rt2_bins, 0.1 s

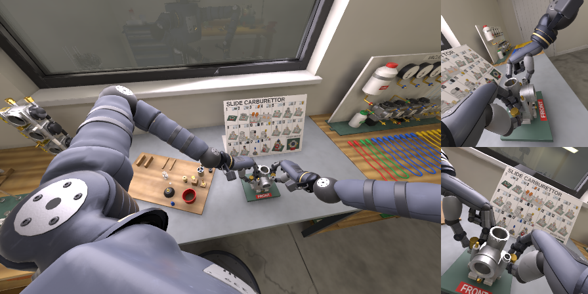R 516 26 84, 1 36 -93, 77 59 24, 12, tips 15 33 124, 24 61 125, 6 60 124, -10 43 56, -22 42 51. L 452 102 84, 5 -41 -91, -87 43 -24, 11, tips 15 -34 123, 23 -58 124, 6 -61 125, -10 -42 56, -22 -42 51. Base. Head 32 48. Camera 117 42 632, 56 36 -74, 54 -84 0

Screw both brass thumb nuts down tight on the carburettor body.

0 128 128 128 128 128 128 255 128 126 130 128 129 129 129 129 129 128 128 128 128 128 128 128 128 128 128 128 128 255 127 130 129 128 127 128 128 128 128 128 128 128 128 128 128 128 128 128 128 128
